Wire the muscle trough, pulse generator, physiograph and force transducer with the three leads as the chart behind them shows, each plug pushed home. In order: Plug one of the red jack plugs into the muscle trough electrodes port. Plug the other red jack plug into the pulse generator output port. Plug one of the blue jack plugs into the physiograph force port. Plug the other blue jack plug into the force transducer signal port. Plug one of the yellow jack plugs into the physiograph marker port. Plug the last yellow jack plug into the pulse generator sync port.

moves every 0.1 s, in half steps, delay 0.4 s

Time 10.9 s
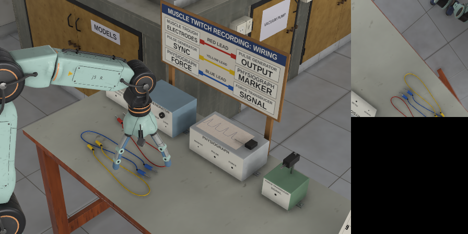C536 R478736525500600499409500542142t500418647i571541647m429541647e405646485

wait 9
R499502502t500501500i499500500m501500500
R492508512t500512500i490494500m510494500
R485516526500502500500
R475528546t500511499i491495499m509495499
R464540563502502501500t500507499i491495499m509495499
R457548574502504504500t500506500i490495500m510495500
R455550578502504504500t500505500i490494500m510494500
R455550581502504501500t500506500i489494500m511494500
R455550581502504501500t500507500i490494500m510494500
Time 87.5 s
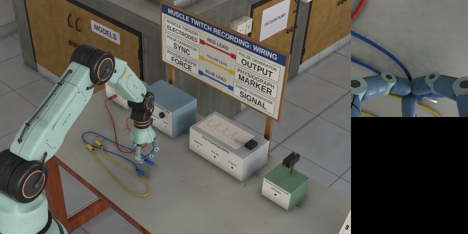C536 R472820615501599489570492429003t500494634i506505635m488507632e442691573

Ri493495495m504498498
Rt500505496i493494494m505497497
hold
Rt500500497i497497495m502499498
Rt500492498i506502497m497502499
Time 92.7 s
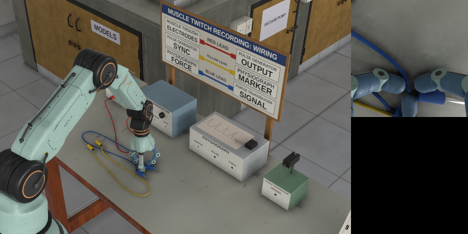C536 R473827614503599489582491443011t500487632i512507633m488506633e443696575

Rt500505500
Rt500505500
Rt500505500
Rt500505500
R500498500t500502498i497498498m503498498
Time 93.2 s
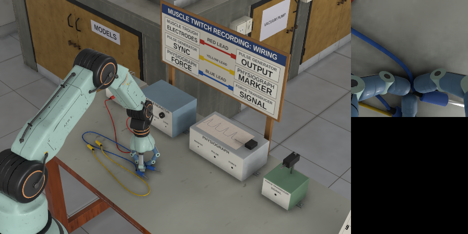C536 R473827614503599489582491443008t500492633i513507633m487507633e443696575

R500490500t500503496i493495496m506496496
R502478501t500505495i491494494m509495495
R501460503
R501446503
R502444504m505497497
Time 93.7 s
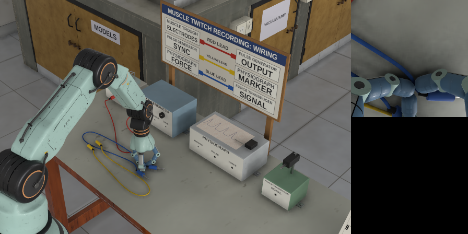C536 R473827614503599489582491443005t500497633i512508633m488507632e443695575

R502456501
R502476501t500504497i494495496m504498497
Rt500502498i496497498m502499499
R500500500t500502499i497497498m501499500
hold
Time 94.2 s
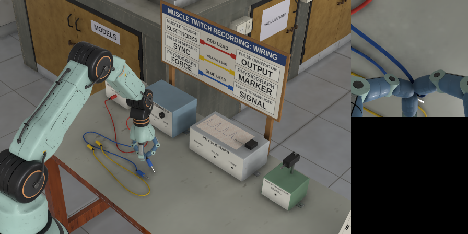C536 R473815615504599489582491443001t500497632i511507632m491505631e441688572

hold
hold
hold
Ri496497498
R500510500t500503498
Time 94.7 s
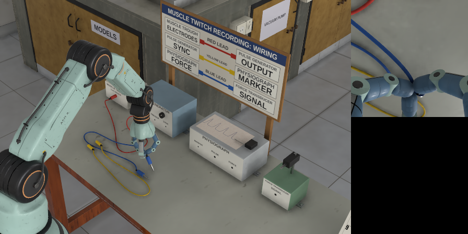C536 R473813615504599489582491443002t500497633i511507633m491505632e440686571

R499528497i496497497m502499498
R499542497m503499498
R498548499i495497497
R497546498i496497498m502499499
R498538499
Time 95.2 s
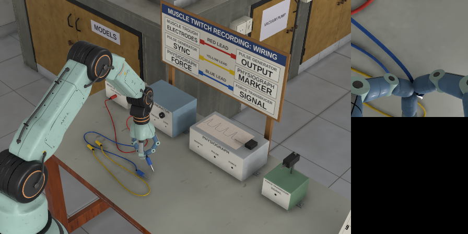C536 R473816615503599489582491443002t500497633i511507633m491505632e441688572

R500524500
Ri496497497
hold
hold
Ri495497497
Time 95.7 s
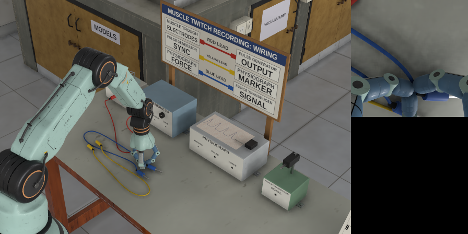C536 R473826614503599489582491443002t500496633i511507633m491505632e443695575

Rt500502498i496497497
Rt500494500i501500499m497502500
Rt500485501i506503500m492504501
Rt500484500i507504500m491505501
Rt500486500
Rt500494499
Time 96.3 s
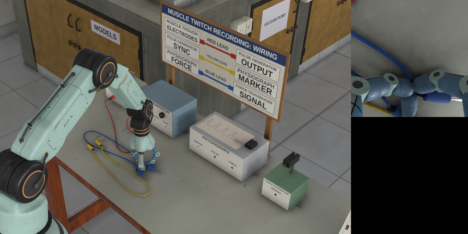C536 R473827614504599489582491443002t500496633i511507633m491505632e443695575

hold
hold
hold
hold
hold
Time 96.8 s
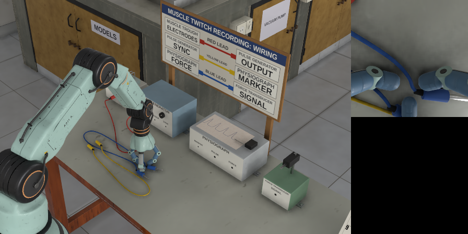C536 R473826614504599489582491443026t500478633i518510633m482510632e443695575

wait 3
R500474500t500502499i498499499m502499499
R502446501t500504498i495497497m505497497
R502426504t500502500i498499499m502499499
R502418504t500503499i497498498m503498498
R502432504t500498502i502501502m498501502
R502454501t500501500i499499500m501499500
R502478501t500499501i501501502m499501502
Ri501501501
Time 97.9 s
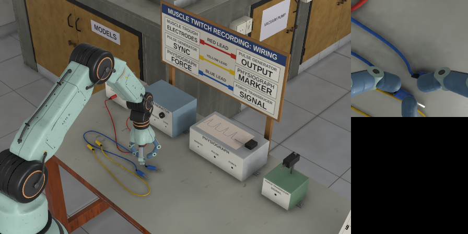C536 R473816615504599489582491443020t500481631i515509631m485509631e441688572

hold
R500500500
R500500500500498500500
R500510500500486500500
R499524497500472500500
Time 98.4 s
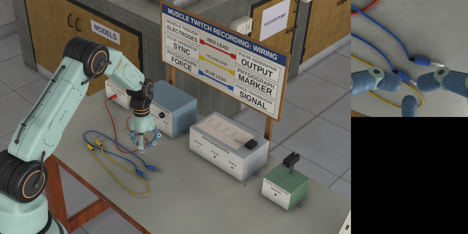C536 R473805615504599489582491443021t500481632i516509632m484509632e439682568

R500536496500458500500
R500542496500450500500
R500546496500446500500
R500548496500450500500
R499552494500466500500
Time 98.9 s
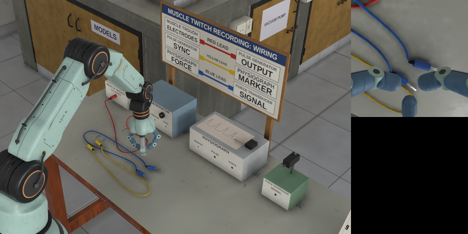C536 R473809615505599490589491456022t500481632i516510633m484509633e439683569

R500552496500484500500
R500542496
R501526498
R501512498
hold
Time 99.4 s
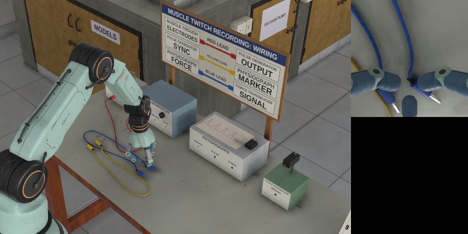C536 R474824613508599492600492496022t500481632i516510633m484509633e442691574

R498502499
hold
R500502500t500505501i496498500m504498500
R502502501
Ri496497500m504497500
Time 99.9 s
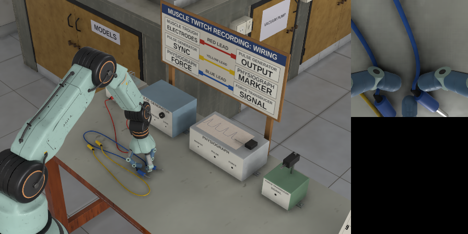C536 R474827613508599492600492496022t500481632i516510633m484509633e443694574

R502502501t500504500i496497500m505497500
Rt500504500i496497500
Rt500504500i495498500m505498500
R502502501t500504500i495498500m505498500
Rt500505500i497499499m501500499
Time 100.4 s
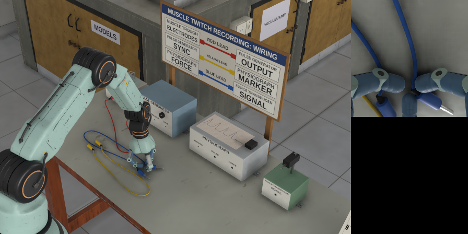C536 R474827613508599492600492496012t500486633i513507633m488507633e443694575

Rt500505500i500500499
Rt500505500
R500502500t500501499i499499499m502500499
Rt500502498i495497497m505498497
Rt500503496i492495495m507496495
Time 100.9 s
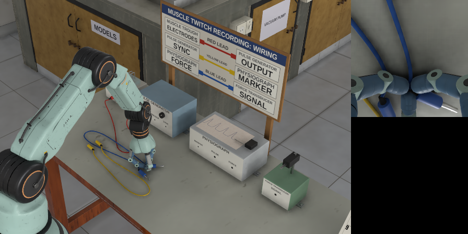C536 R474827614508599492600492496005t500491633i510505634m490505634e443694575

Rt500505496i491494494m509495494
R500500500t500503497i494496496m506497496
R500490500
R499478502t500504498i494496496
R500460504
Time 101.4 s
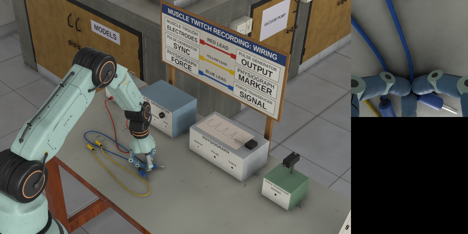C536 R474827614508599492600492496002t500493632i509506633m491504632e443694575

R500444504m506498497
R501444503
R501456503t500504497i493496495m507498496
R501476503
R499492502500498500500
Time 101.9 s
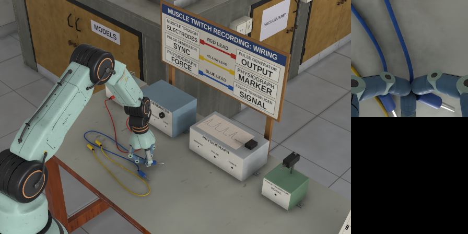C536 R474821614508599492600491496002t500493632i509506633m491504632e442691573

Ri493495495
R500500500500500500500m507497495
R506500499500498500500t500505497i492495495
R525500487501490498500
R548500474502478497500
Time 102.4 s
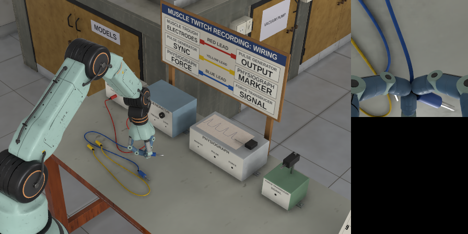C536 R474813615508599493600491497002t500493632i509506633m491504632e439684570

R573500461503466495500i492495494m508497495
R588502452503458495500t500505496
R597502449504454493500
R597500449504454493500
R597500449506454494500
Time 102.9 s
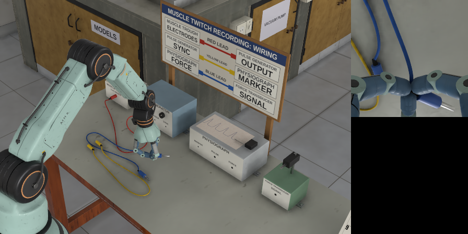C536 R484813610511599496599489512002t500493632i509506633m491504632e444684566

R597500449506454494500
R597500449506454494500
R597502453507456497500
R584514469506464499500
R571522489504474498500
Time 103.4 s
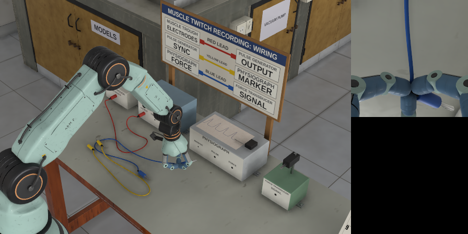C536 R510813596515599507584484552002t500493632i509506633m491504632e456685556

R552528505502486497500
R532528513
R516518513
hold
hold
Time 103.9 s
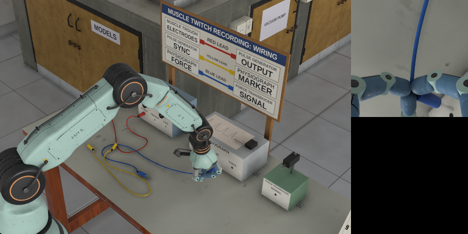C536 R531817589513598515566480573002t500493632i509506633m491504632e467693549

hold
R500500500
R503500499
R510498495500498500500
R519496493500494500500
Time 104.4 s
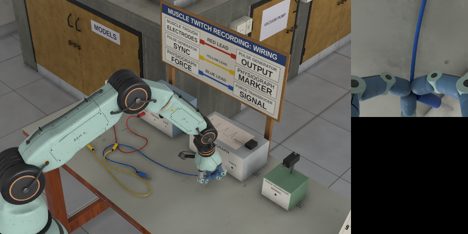C536 R533820591514598515565479573002t500493632i509506633m491504632e469699550

R522496492500494500500
R522498492500496500500
R518500498
R516504501
R515506503
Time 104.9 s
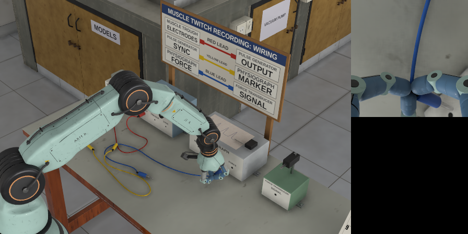C536 R537819590513598516563479575002t500493632i509506633m491504632e471700549

R514508504
R511506505
R509504504
R508500503
R507498504
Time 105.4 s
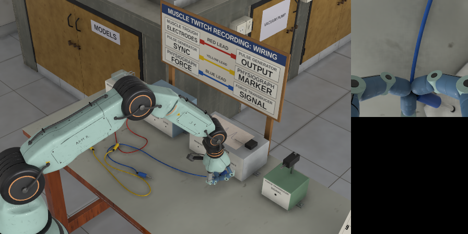C536 R541820590513598516563479575002t500493632i509506633m491504632e473704549

R505494508500502500500
R507492512500504500500
R511492516
R515496517501504498500
R519500519
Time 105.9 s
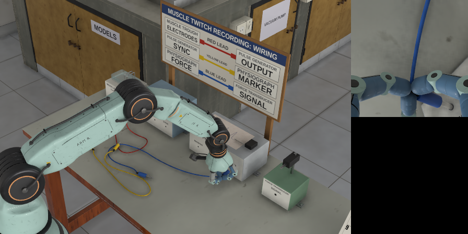C536 R543820591513598516563479575002t500493632i509506633m491504632e474706549

R520500520500504500500
R524498522
R522500521500504500500
R516500515
R512500510
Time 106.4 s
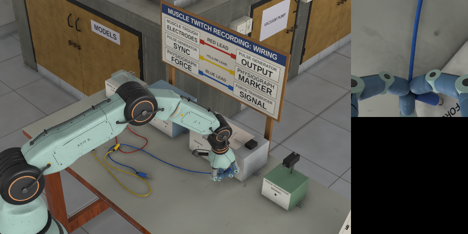C536 R546819595514598515565480573002t500491632i509503633m491501631e474710551

R505500503
R498500496
R493500493
R491500492
R493500493
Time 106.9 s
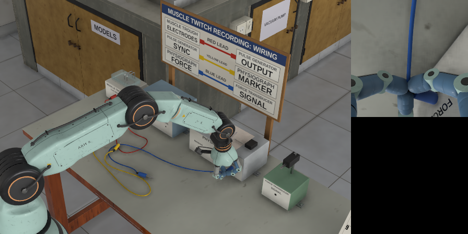C536 R548819596513598515567480572002t500490632i509502632m492500631e475713551

hold
hold
hold
hold
hold
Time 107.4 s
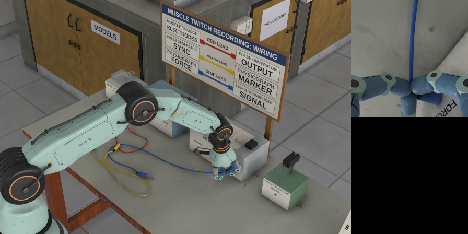C536 R547819595514598515567479572001t500494632i509505633m492503632e474710551

Rt500503497i493496495m505498496
Rt500496499i499499498m499501499
Rt500489500i506503499m493505500
Rt500488501i507504500m492506501
Rt500490501i508503500m492506501
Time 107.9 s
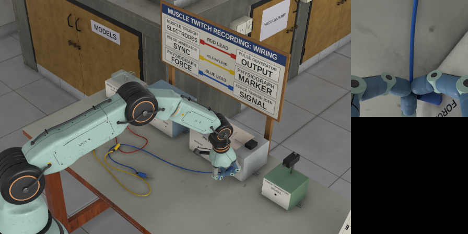C536 R547819595514598515567479572001t500494632i509505633m492504632e474710551

Rt500496500i506502500m496503501
Rt500499500i502501500
hold
R494486494i499500500
R485464486
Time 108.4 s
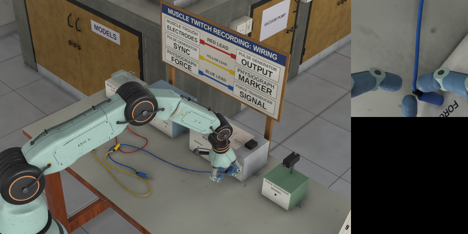C536 R546819595514598515567479572023t500481633i517510633m483510632e474709551

R468444472500502500500
R448438459500506500500
R424450470499520502500
R403474495497536505500
R392490516496548507500
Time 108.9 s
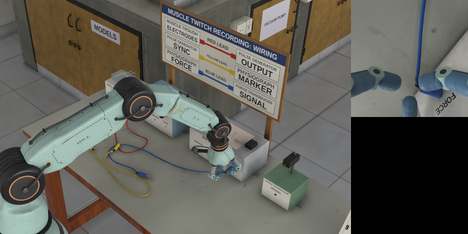C536 R543812592514598515567479571023t500481633i517510632m483510632e471700549

R392498528497554505500
R392502530497556505500
R391504529497556508500
R391502529499556509500
R393502529500556507500
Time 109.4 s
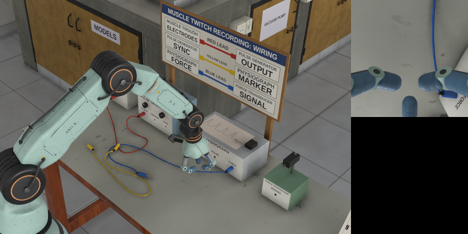C536 R520805590516598509585481549023t500481633i517510632m483510632e460683549

R393502529500556507500
R393504529500556507500
R399502528500554507500
R407502526501550506500
R430502519502538504500
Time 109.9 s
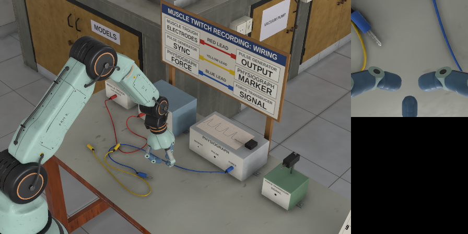C536 R490806598513599500599487499023t500481633i517510632m483510632e446676556

R457500511502522504500
R480500506501510503500
hold
hold
R501504498
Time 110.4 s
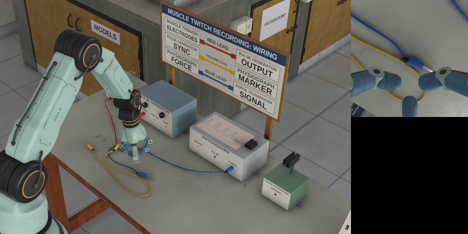C536 R466806604509600496590490457023t500481633i517510632m483510632e435673562

R503520499500488500500
R504540498500474500500
R507558497500464500500
R507568497500460500500
R503564499502472501500
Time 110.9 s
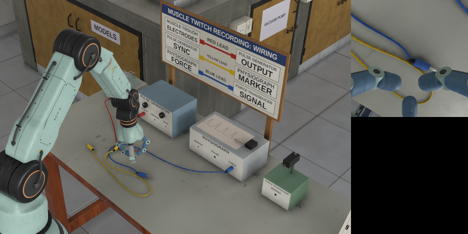C536 R465808604508600496590491458023t500481633i517510632m483510632e435674563

R500554500
R500538500500498500500
R501526498
R500512500
hold
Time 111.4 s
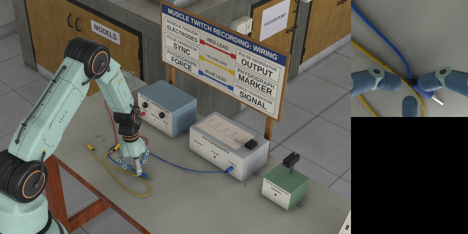C536 R466823604508600499598492482023t500481633i517510632m483510632e439683568

Rt500499501i498499499m502498499
Rt500501500i495497498m505496498
Rt500504499i493496496m507495496
hold
Rm506495496
Rt500503500i497498499
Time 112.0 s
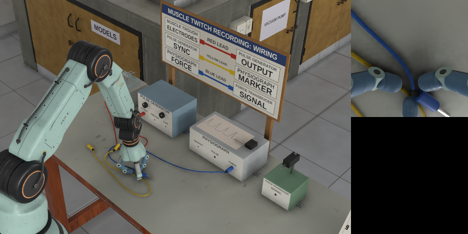C536 R465827604508600498598492483022t500482631i516510632m483510632e441687571

R503494499m502499499
R503480499t500502501m503499500
R501460498t500502500i497499499
R498444499t500503500i497498499m504498499
R498444499i496498499
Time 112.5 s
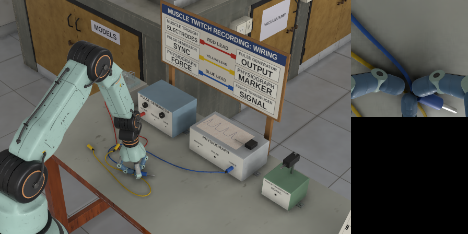C536 R465827604508600498598492483009t500486629i510506629m490505629e441686571

R500454500t500500501i498500500m502500500
R500474500500500500500t500500501i498500500m502500500
Rt500500501i498500500
hold
Rt500501500i497499499m503500499
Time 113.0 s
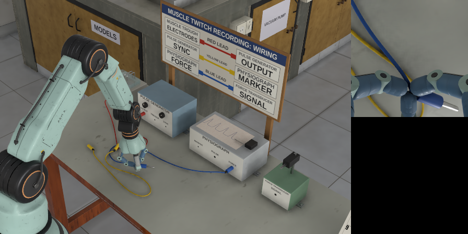C536 R466816604508600499598492483005t500489630i510504630m491504630e438679566

R500500500t500501500m503499499
Rt500501500
Rt500501500i497499499
Rt500501500m504499499
Ri496499499
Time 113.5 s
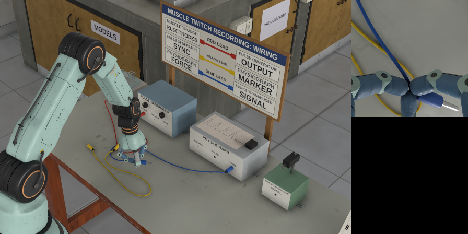C536 R466813604508600499598492483005t500490631i509504631m491504631e437677564

Rt500501500
Rt500501500i496499498m504499498
Ri496499498
Rt500501500
Ri495499498m505499498
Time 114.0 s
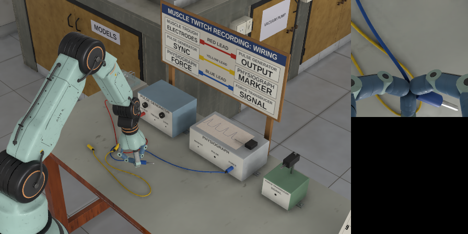C536 R466813604508600499598492483003t500491631i509504632m491504632e437677564

hold
Rt500502499
Ri495499497
hold
hold
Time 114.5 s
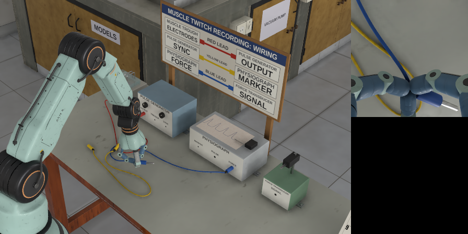C536 R466813604508600499598492483003t500491631i509504632m491503632e437677564

hold
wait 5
R518500490498494499500
R540500478497488498500
R565502466492482497500
R583502456491478496500
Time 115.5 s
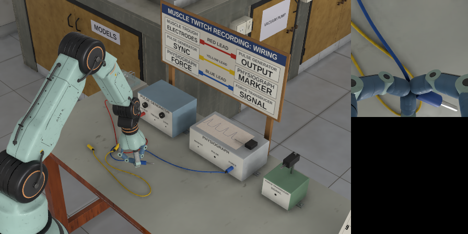C536 R466813604508600499598492483002t500492631i509504632m491503632e437677564

R592500453491474496500
R596500450491474496500
R596500450492474495500
R596500450490474493500
R594500451491474492500
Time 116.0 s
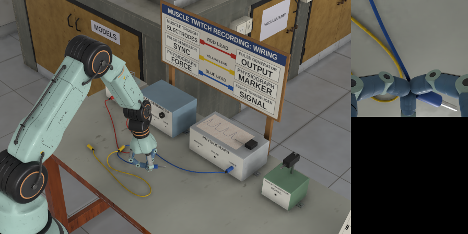C536 R481814595511599495599489498002t500492631i509504632m491503632e445679560

R594502451491472492500
R595500452491472492500i495498497
R595500452493474493500
R594500451493474493500
R595500449492474490500
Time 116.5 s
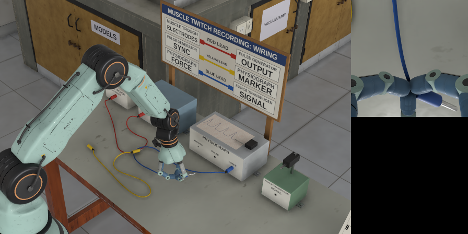C536 R505814583516598490597487522002t500492631i509504632m491503632e454683555

R596500450493474488500
R595500452494472491500
R595502452494472491500
R590504456495476490500
R582512469497480491500
